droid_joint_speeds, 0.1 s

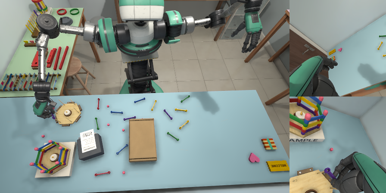R joints 27 113 -36 99 81 -56 63, 412 -615 97, -12 9 -99, 55 -83 -14, 0, tips 17 37 125, 22 54 122, 4 50 123, -12 53 120, -28 66 109. L joints 115 94 -49 105 96 -106 13, 359 458 400, 1 0 -100, -100 0 -1, 96, tips 15 12 123, 21 -106 124, 4 -106 125, -13 -107 122, -28 -104 102. Torso joints 195. Base. Camera 847 -149 912, -47 11 -88, 21 98 1

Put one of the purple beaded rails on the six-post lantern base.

[-0.13, -0.22, -0.07, -0.07, -0.27, 0.14, 0.16, 1.00, 0.000, 0.000, 0.000, 0.000, 0.000, 0.000, 0.000, 0.000, 0.000, 0.000, 0.000, 0.000, 0.000, 0.000, 0.000, 0.00, 0.00, 0.00, 0.00, 0.00, 0.00, 0.00, 0.00, 0.000, 0.000, 0.000, 0.000, 0.000, 0.000, 0.000, 0.000, 0.000, 0.000, 0.000, 0.000, 0.000, 0.000, 0.000, 0.000, 0.000, 0.000, 0.00]
